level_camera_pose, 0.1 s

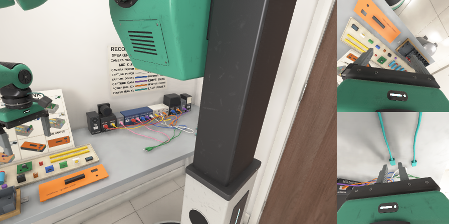R 227 515 1046, -49 87 -9, 17 0 -98, 30. L -423 335 508, 0 100 0, -36 0 -93, 110. Base. Camera 548, 2 39 92, 100 -5 0
R557629511451587491517500402030 L394584377500600500464500407110 B500500500

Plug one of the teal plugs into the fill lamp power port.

R557633511451587491518500402030
